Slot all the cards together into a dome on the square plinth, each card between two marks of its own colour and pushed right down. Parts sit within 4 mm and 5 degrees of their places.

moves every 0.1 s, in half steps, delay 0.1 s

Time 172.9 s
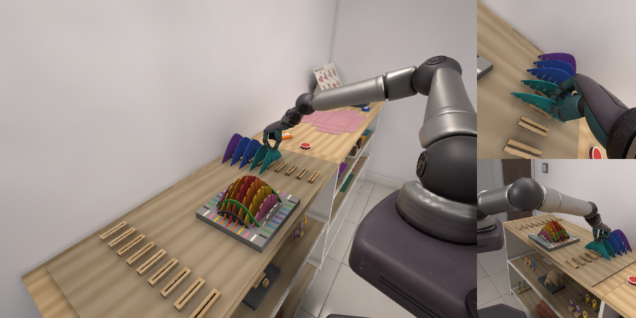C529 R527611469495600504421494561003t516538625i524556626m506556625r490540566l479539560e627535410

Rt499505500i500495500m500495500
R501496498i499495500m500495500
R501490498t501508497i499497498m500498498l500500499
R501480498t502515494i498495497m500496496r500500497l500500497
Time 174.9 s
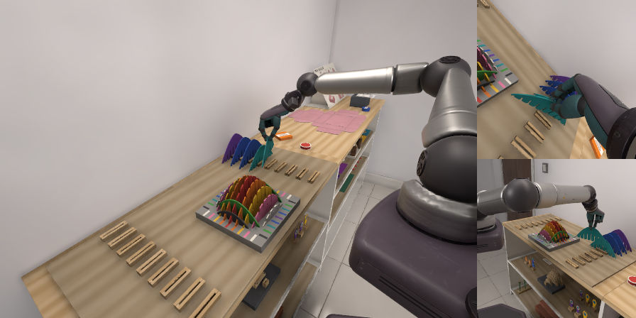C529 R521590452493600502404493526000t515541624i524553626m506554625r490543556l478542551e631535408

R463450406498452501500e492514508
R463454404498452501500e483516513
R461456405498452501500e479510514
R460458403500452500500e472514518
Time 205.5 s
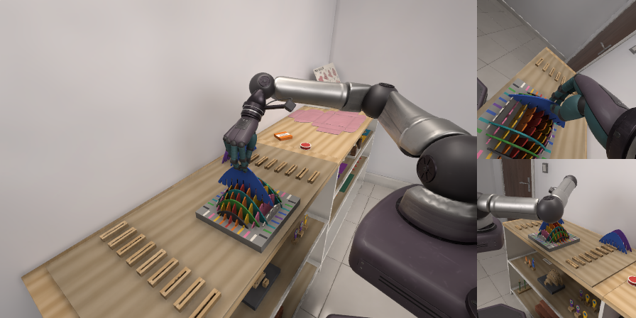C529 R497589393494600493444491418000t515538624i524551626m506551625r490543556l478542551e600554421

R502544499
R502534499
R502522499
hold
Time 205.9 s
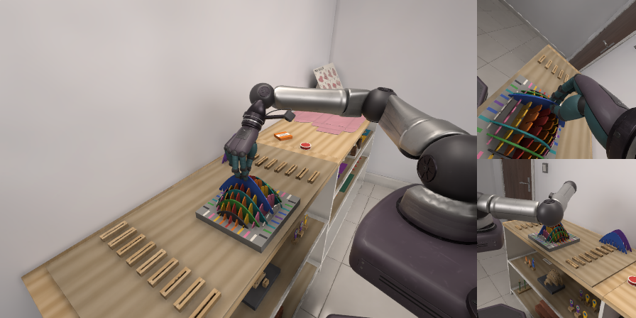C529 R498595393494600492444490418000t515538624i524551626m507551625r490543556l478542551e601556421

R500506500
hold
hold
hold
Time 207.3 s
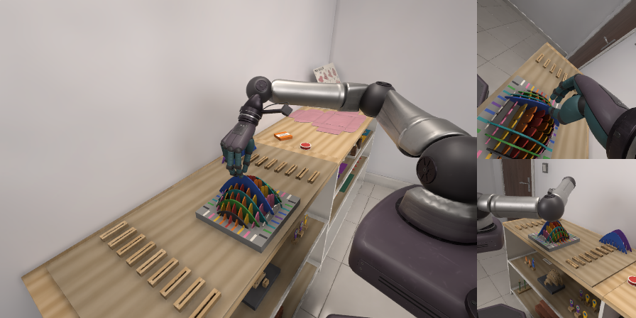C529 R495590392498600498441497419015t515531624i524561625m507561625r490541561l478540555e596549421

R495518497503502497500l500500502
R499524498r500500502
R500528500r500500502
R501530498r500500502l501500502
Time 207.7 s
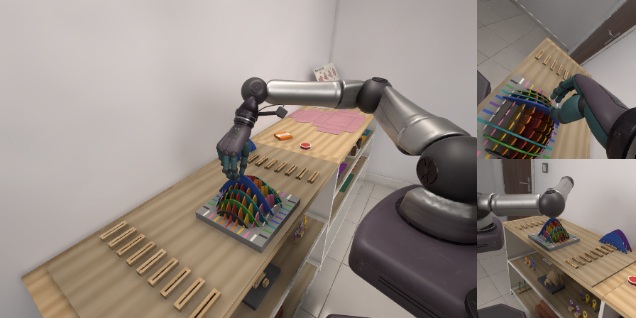C529 R493594392500600500440500420014t515533624i524561625m507561625r490541563l478539558e595549421

R501532498t500500501r500500502
R501532498
R502524499r500499501
R502518499
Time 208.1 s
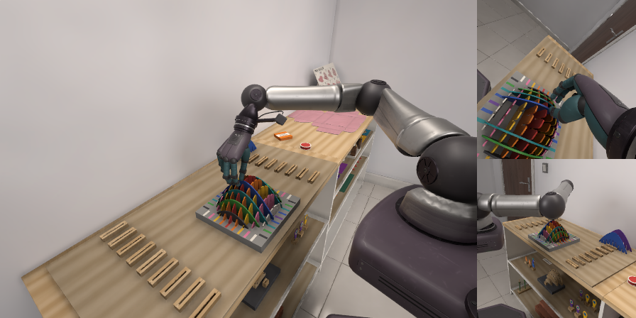C529 R493598392500600500440500420013t514533624i524561625m507561625r490541565l479539559e595551421

hold
hold
Rt501498501
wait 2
R502492499500504500500t501497501e506506500
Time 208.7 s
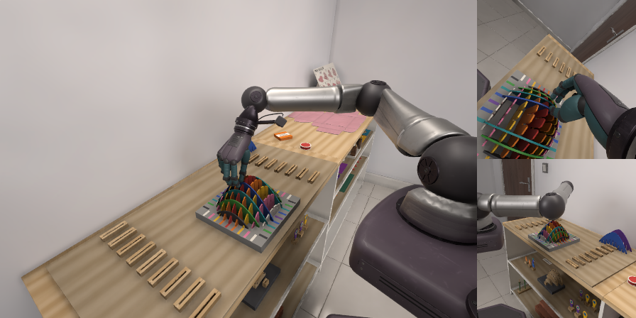C529 R493598392500600500439501420012t515534624i524561625m507561625r490540566l479539559e595551421

R504474507500508500500
R506462536499520502500
R508458566499534502500t500499500
R507468592499542502500t500501499
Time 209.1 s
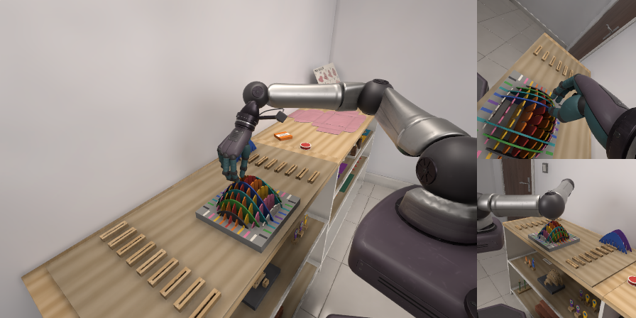C529 R494594397500600500432500427015t515531625i524561625m507561625r490540566l479539559e598549421

R508478602501546502500
R507488608501546502500e534494495
R508494610501546502500
R507496608501548504500
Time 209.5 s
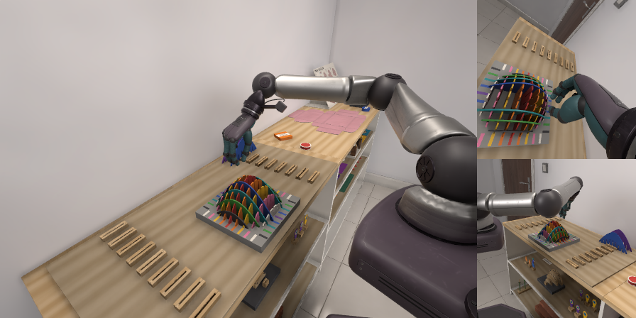C529 R495591418499600500413499451014t516533624i524561625m507561625r490540566l479539559e604547420

R507498608501548504500
R507500608501548504500
R507502608501548502500e510494497
R507506608501548502500
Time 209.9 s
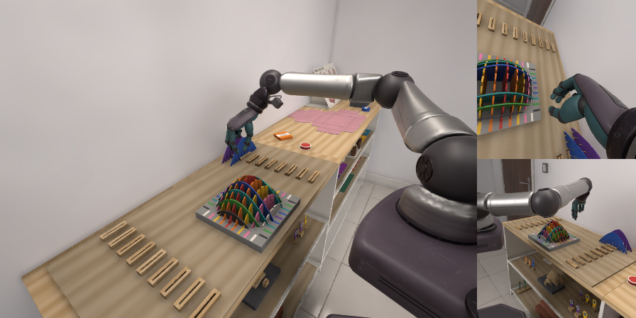C529 R496591437497600500402497479014t516533624i524561625m507561625r490540566l479539559e607545419

R507506608501548502500
R507508608501550504500
R507508606501550504500
R509512606502548501500e484496502
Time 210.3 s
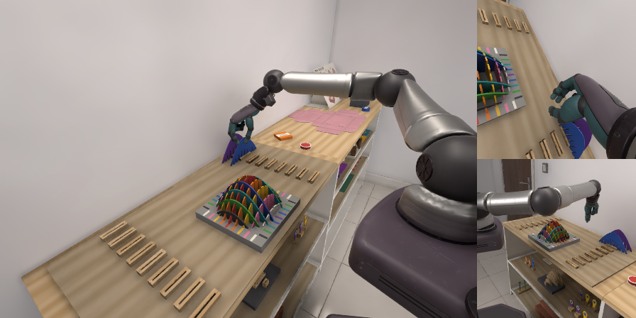C529 R497593456496600501400496508014t516533624i524561625m507561625r490540566l479539559e607543419

R507512606502548501500
R507516606501548502500
R507518606501548504500
R506522604501546504500
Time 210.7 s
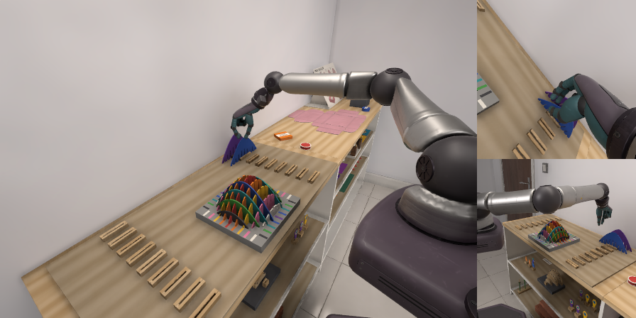C529 R498596475495600502407495536014t516533624i524561625m507561625r490540566l479539559e603542419

R507528600502546501500
R507536585502544501500e460510507
R506544565502538501500
R504546536502526501500
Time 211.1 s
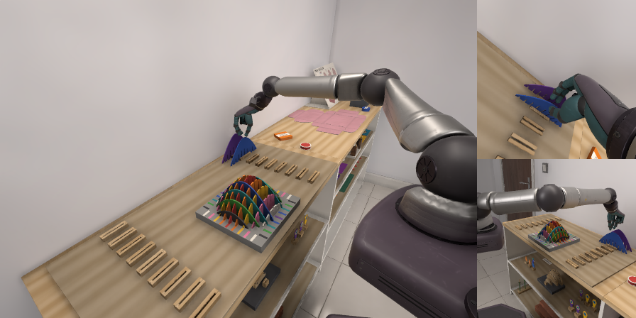C529 R499603490495600504419494558014t516533624i524561625m507561625r490540566l479539559e596544420

R500542516
R501528502
hold
R501502498500500500500
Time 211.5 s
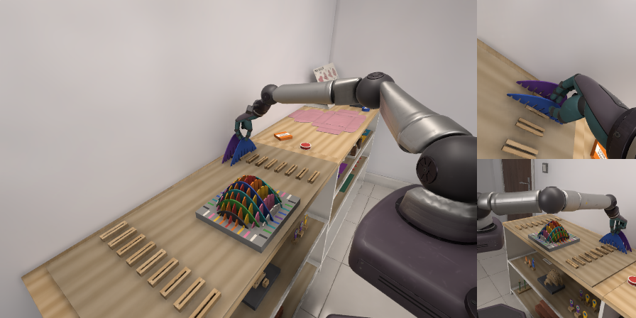C529 R499607491495600504421493561014t516533624i524561625m507561625r490540566l479539559e595545421

hold
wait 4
R499498496
hold
hold
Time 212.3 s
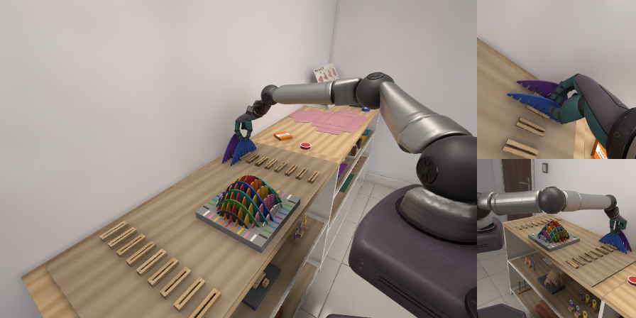C529 R499607491495600504421494561014t516533624i524561625m507561625r490540566l479539559e595545421

hold
Rt499504500i500495500m500495500
R502500499501500502500
Ri500495500m500495500
Rt500504500i500495500m500494500
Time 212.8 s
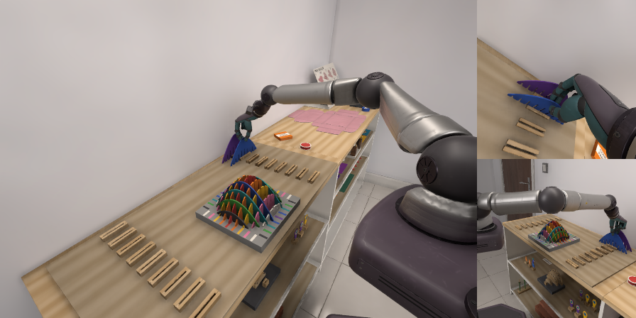C529 R499607491495600504421493561006t515536624i524557625m507557625r490540566l479539559e595545421

Rt500504500i500495500m500494500
R499496498t500504500i500495500
R499490498t500502499i500499499m499498499
R501480498t501509496i499497498m499496497r500500498l500500499
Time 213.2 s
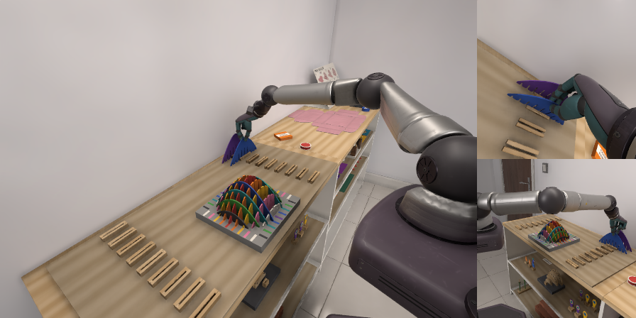C529 R499607491494600504421493561000t515537625i524553626m507553626r490540566l479539559e595545421

R501466498t502516494i498494497m499493496r500500497l500500497
R501460498t502517493i498493497m499492495l501500497
R501468498t502515494r500500497
Ri498492497r500500497l501501498
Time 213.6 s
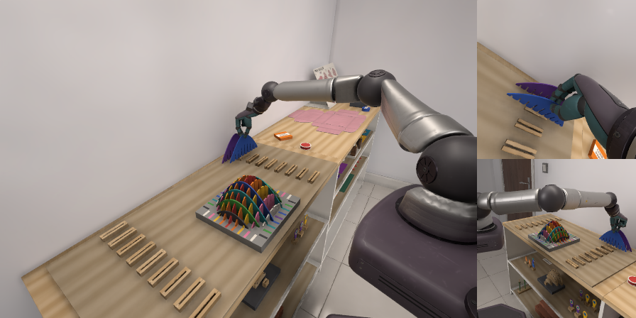C529 R499602491494600504421493561000t515540623i523553625m506552625r490540563l479539557e595542420

Rl500500498
Rr500500497l500500498
Rr500501497l500500498
hold
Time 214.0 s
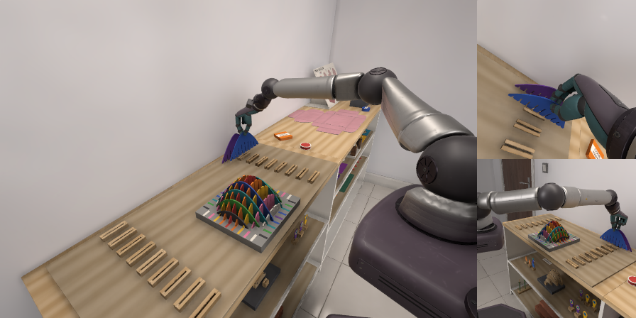C529 R499601491494600504421493561000t515539623i523553625m506552625r490540559l479540554e595542420

R501494487500508500500t501515495r500501498l500501498
R500486471500524500500e505456488
R501474446502536499500e506420478
R503464422502544501500r500501499l500501499
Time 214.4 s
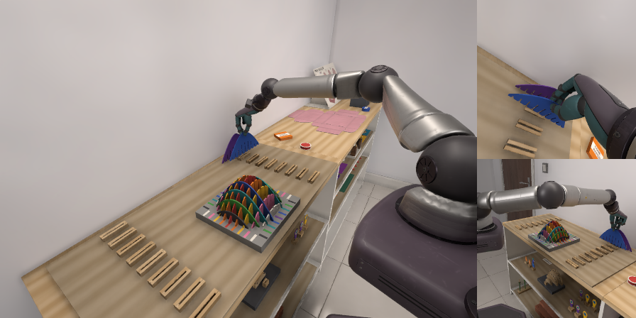C529 R499600488495600505426493567000t515539624i523553625m506552625r490541558l478541552e596535418

R507460405502546501500
R508458394501548502500
R509456390501548502500r500501499e479388439
R506454388500550500500e473404439
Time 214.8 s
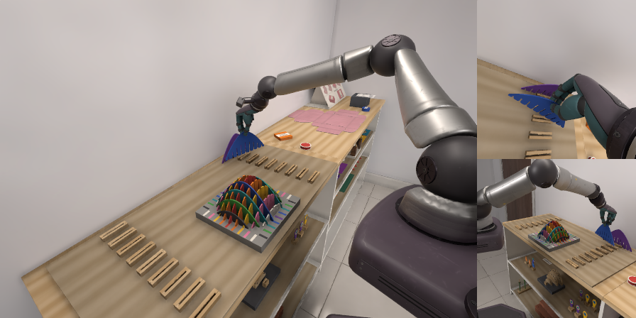C529 R500593472496600507447491584000t515539624i523553625m506552625r490542557l478542551e595514409

R508454388500550500500e469416440
R506454386500550500500e465426441
R506454386502550501500e463434442
R506456386501550502500e462444444
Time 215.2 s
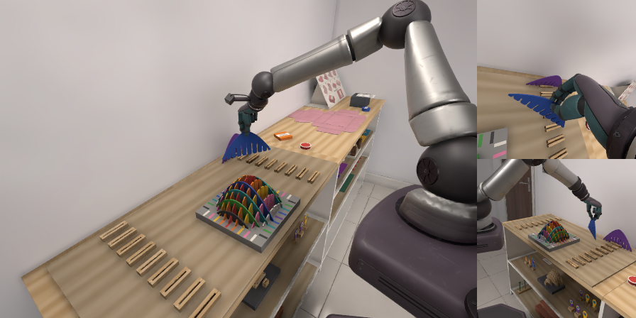C529 R501586453498600509473490596000t515539624i523553625m506552625r490542556l478542551e590500398

R505456384500550500500e458450447
R505458384500550500500e457458450
R505460384500548500500e455464452
R504462382500548500500e457472456
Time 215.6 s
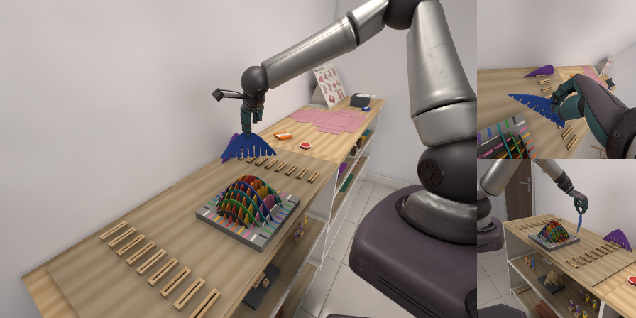C529 R502578434500599511503489599000t515539624i523553625m506552625r490542556l478542551e583491389

R504464382500548500500e454478461
R505468384500548500500e453484465
R507478390498548501500e451490474
R506488403498548501500e450500483
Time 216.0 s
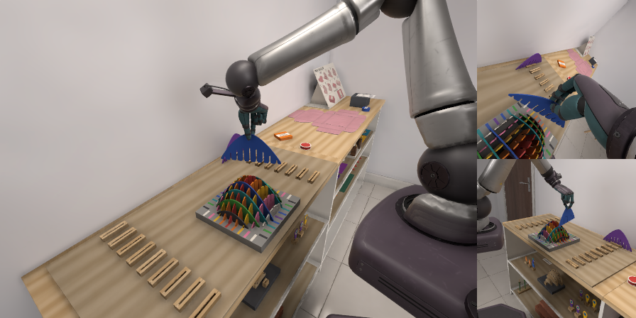C529 R503573414502599512530488594000t515539624i523553625m506552625r490542556l478542551e576487382

R504500424498544501500e451508495
R502514449498536499500t500515494m500493497
R501520473498524499500
hold
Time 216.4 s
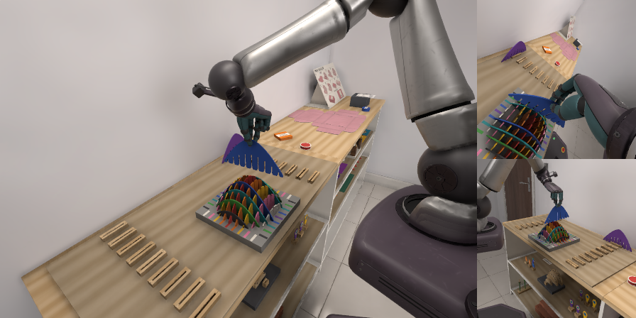C529 R503573402505599511552488584000t514540624i523553625m506552625r490542556l478542551e568489381

hold
hold
hold
R502498499500500500500
R504500499500502500500
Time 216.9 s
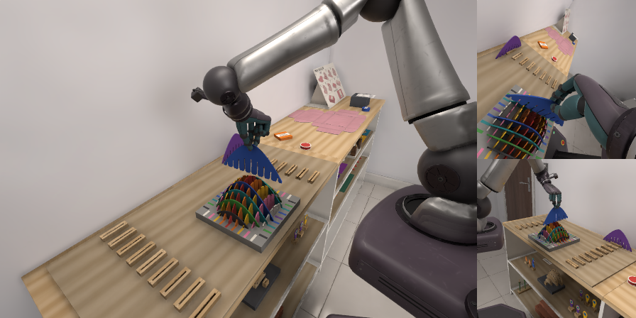C529 R503575402505599511555488583000t514540624i523553625m507553626r490542556l478542551e567490382

R506504500498506501500
R509510502494510502500
R507514504
R507516502
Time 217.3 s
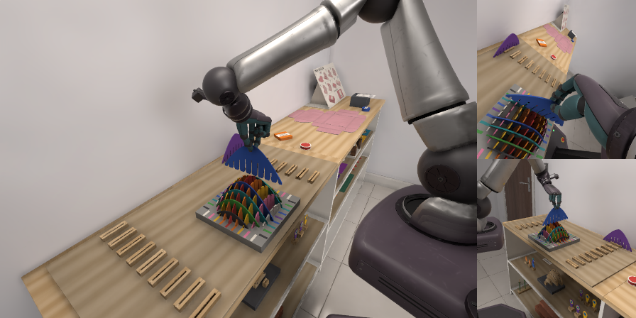C529 R504576402505600508559490580000t514540624i523553625m507553626r490542556l478542551e567490383

R504524501501502502500
R504532499
R502538499e486520518
R502542499
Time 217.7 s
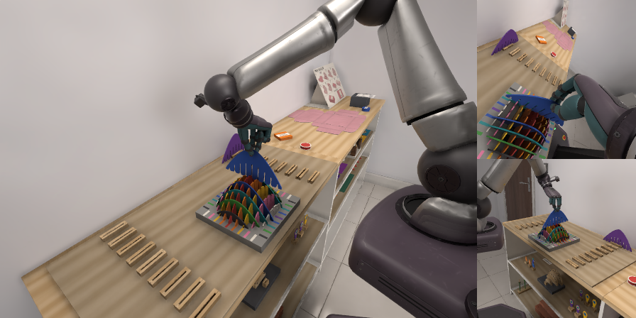C529 R504582402505600509560490580000t514540624i523553625m507553625r490542556l478542551e565492384

R502546499
R504546499
R503546497
R503544497
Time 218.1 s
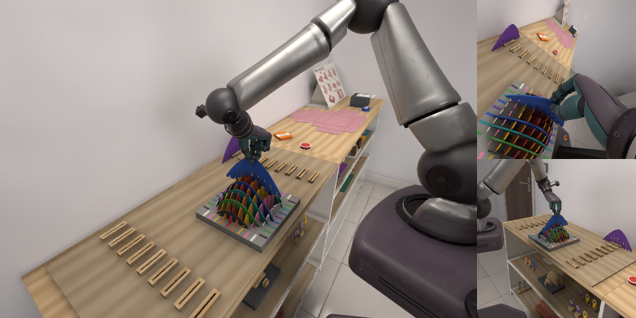C529 R504588402505600509560490580000t514540624i523553625m507553625r490542556l478542551e563495387

R504546499i499493497m499491495
R504544499e483524519
R502534499
R502522499
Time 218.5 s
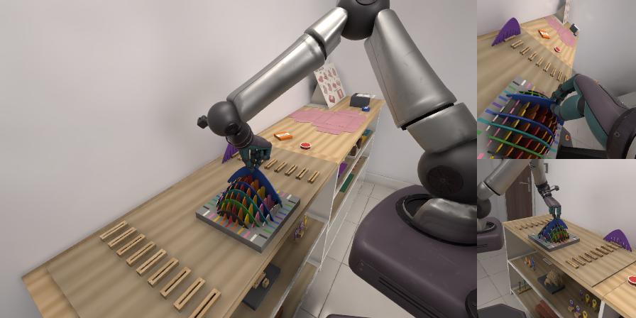C529 R504594402505600509560490580000t514539624i523552625m507552624r490542556l478542551e560498389

R502514499t502515494i499495498m499493497
hold
hold
R504498499t501507498i499497499m499496498
R504496499t499500500i500499500m500499500
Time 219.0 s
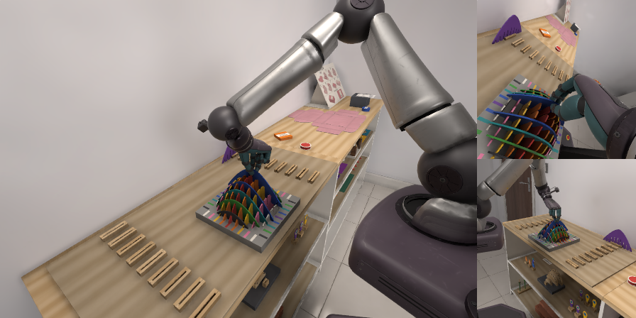C529 R504596402505600508559490580000t514540623i524553625m507553625r490542556l478542551e559499390

R504490499t500498500i500502500m500502500
R502482499t500496500i500504500m501504500
R501474504498500501500t500494500i500507500m500508499r500499502l500499501
R501468510495500504500t501494500m500507500r500497503l500498504
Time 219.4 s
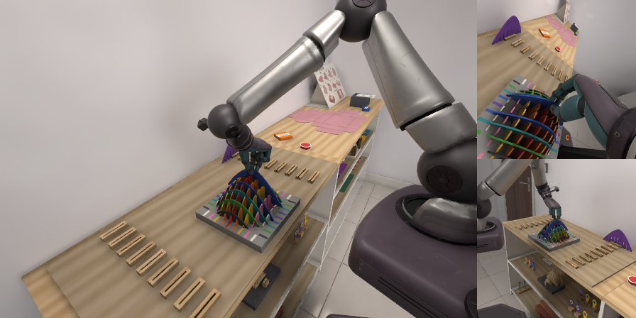C529 R504593402505600508559491580009t514534624i524558625m507558625r490542557l478541552e560498389

R503476520490502507500t501497500r500498506l500499503
R503486524488502508500r500499504l501499505
R503500524490502507500r500500503l501499504
R502508516493502504500t500500501r500500502l501499504
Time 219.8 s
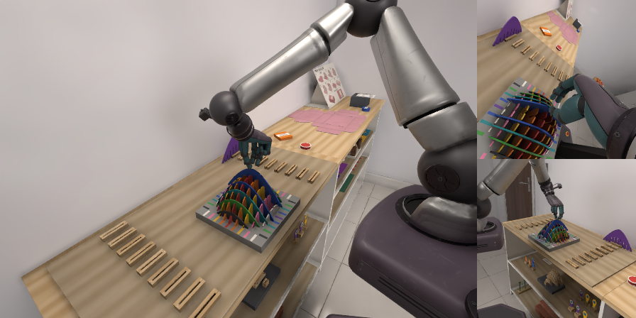C529 R504591405501600502561498580014t515532624i524560625m507561625r490540562l478539557e565496390

R502518506r500500502
R502522501499500502500r500500502l500500502e496516516
R502526499r500500502
R504530499r500500502
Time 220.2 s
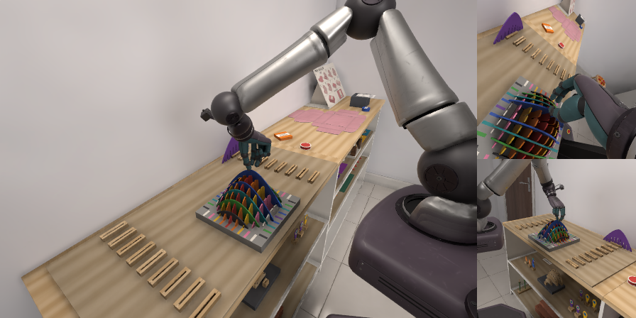C529 R504594406500600500561500579013t515533624i524561625m507561625r490540564l479539559e565498392

R504532499
R503532497
R504526499
R504518499
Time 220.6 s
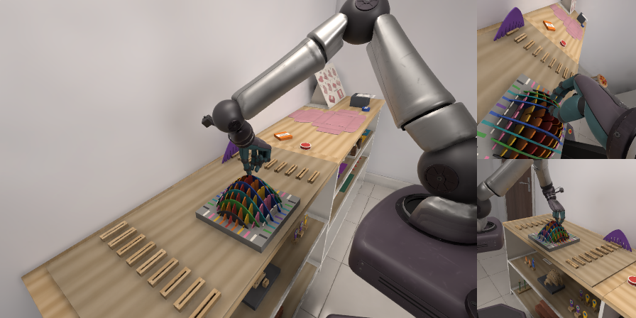C529 R504598406499600500561500579012t515534624i524561625m507561625r490540566l478539560e564500393

hold
R504516501499500498500
Rt500497501
hold
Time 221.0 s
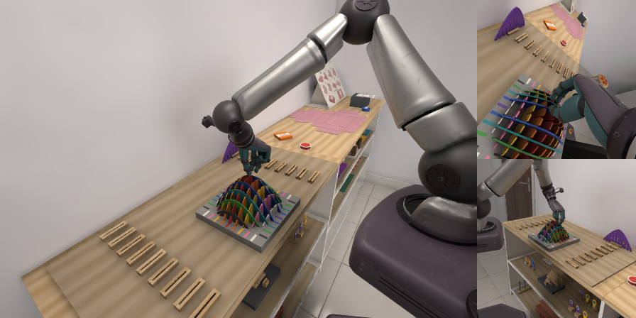C529 R503598406499600500561501579012t514534624i524561625m507561625r490540566l478539560e563500393

Rt500496501
R506514498t501496501
R506504500501498498500
R505484503501494498500t501496502
R502468520504486499500t501496502e521486492
R496458547506474500500e532484495
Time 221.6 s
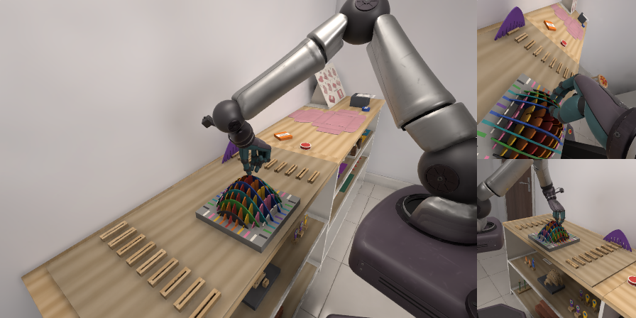C529 R504598407500600500559500581015t515531625i524561625m507561625r490540566l478539560e565499392

R494460574509462502500t500501499e540486501
R490472590509456502500t500502499e540492508
R488482597509454502500t500502499e539498512
R488488597509454502500e537504514
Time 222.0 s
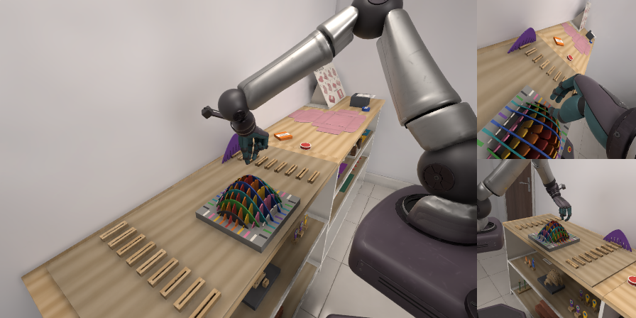C529 R502592419499600504540497591015t515531625i524561625m507561625r490540566l478539560e572497393

R488492599509454502500e538508518
R488494599509454502500e539512520
R488496599509452502500e538516525
R488500599509452502500
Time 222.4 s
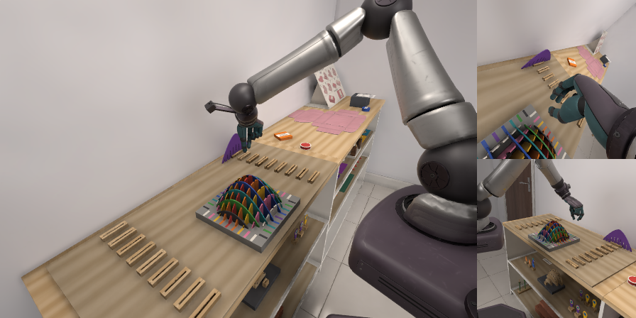C529 R499590439497600508510492599014t516532624i524561625m507561625r490540566l478539560e578499397

R489502601509452504500
R489504601509452504500
R489504601509452504500e537538535
R486506599509452502500e534548540
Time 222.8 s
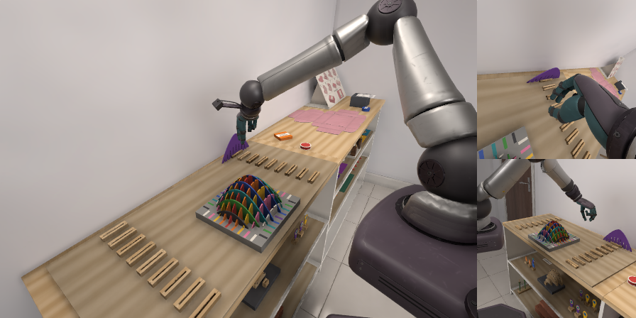C529 R497591456493599511482488597014t516532624i524561625m507561625r490540566l478539560e584504402

R486508599509452502500
R486510599509452504500
R486512599509452504500
R488514599509452504500
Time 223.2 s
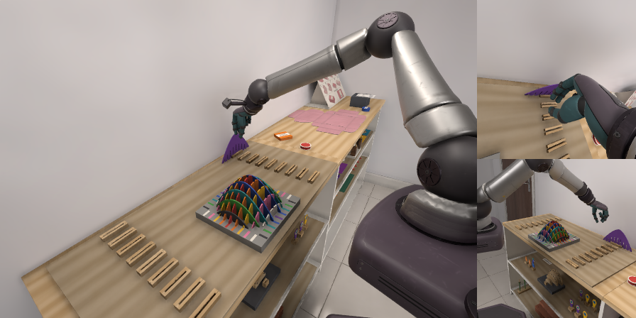C529 R494592472490599513458484589014t516532624i524561625m507561625r490540566l478539560e589513409

R486518597509454504500e521606554
R488522599509454504500
R488530591507456504500
R493540579507458502500
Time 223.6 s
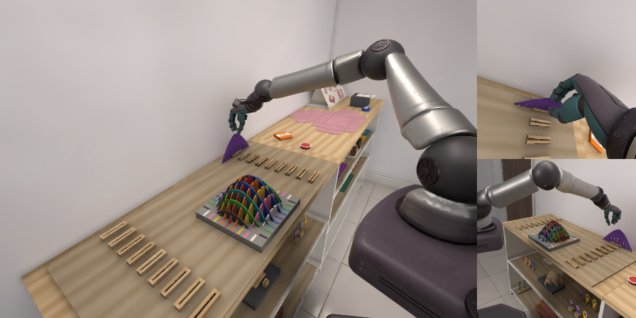C529 R491596491484598514433479571014t516532624i524561625m507561625r490540566l478539560e592533418

R496548553507466502500
R499550527
R500538508
R500520500
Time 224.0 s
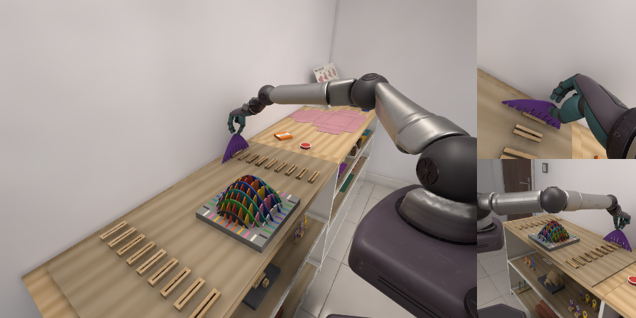C529 R490604498481597514423477560014t516532624i524561625m507561625r490540566l478539560e591548421

hold
hold
hold
Rt499505500i500495500m499495500
R501498496502500499500
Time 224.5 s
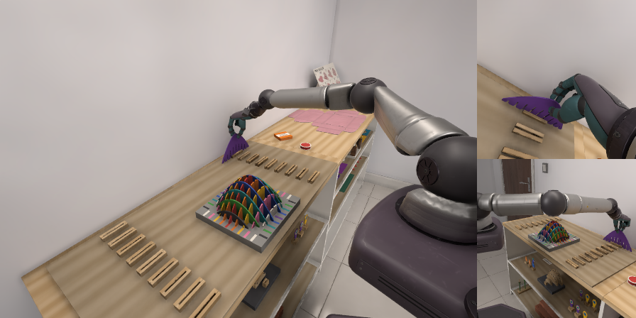C529 R490606498481597514423476560013t515533624i524560625m507561625r490540566l478539560e591549421

Rt500505500i500495500m500495500
Rt500505500i500495500m500495500
Rt500505500i500495500m500495500
R499498498t500505500i500495500m500495500
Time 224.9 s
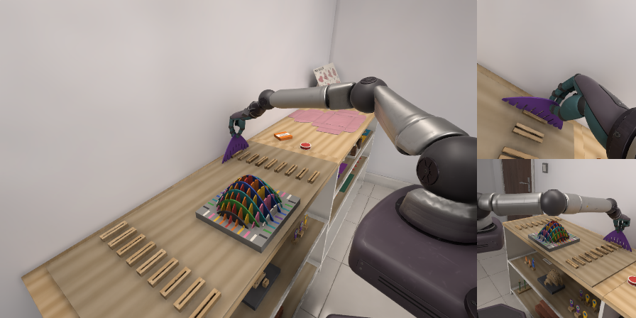C529 R490606498481597515423476559001t515538625i524554626m506554626r490540566l478539560e592548421

R498492499493500491500t500504499i499498499m500499499
R498482501487500485500t501511495i498496497m500496497r500501498l500500498
R501466496484498482500t502517492i497493496m499494495r500500497l501500497
R506456492487498483500t502517493m499493496
